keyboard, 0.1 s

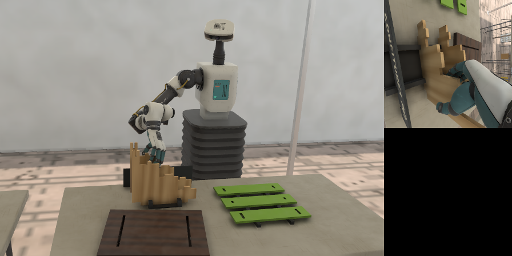R -156 591 1470, -46 88 -11, 73 30 -61, 60, tips 15 9 125, 21 84 126, 4 85 125, -12 85 122, -27 83 111. Base. Camera 746, 1 28 96, 100 -5 0

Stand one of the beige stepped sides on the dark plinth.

> x22 thumb -1 13 0 index 1 -4 1 ring -1 -5 1
